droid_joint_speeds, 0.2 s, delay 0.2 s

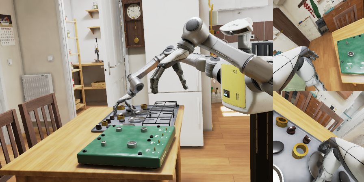R joints 88 91 -119 81 -101 29 -126, 604 -628 27, 1 -1 -100, 85 -53 2, 104, tips 8 -17 129, 25 119 131, 6 119 132, -11 120 128. L joints 67 75 -28 122 78 -98 57, 595 316 351, 0 0 -100, -100 0 0, 104, tips 9 10 133, 25 -112 135, 7 -113 135, -11 -113 131. Torso joints 589. Base. Camera 960 1299 539, -23 -96 -18, -97 25 -8

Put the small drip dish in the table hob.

[-0.05, -0.04, 0.00, -0.02, -0.05, -0.04, 0.07, 0.00, 0.000, 0.000, 0.000, 0.000, 0.000, 0.000, 0.000, 0.000, 0.000, 0.000, 0.000, 0.000, 0.00, 0.00, 0.00, 0.00, 0.00, 0.00, 0.00, 0.00, 0.000, 0.000, 0.000, 0.000, 0.000, 0.000, 0.000, 0.000, 0.000, 0.000, 0.000, 0.000, 0.000, 0.000, 0.000, 0.00]
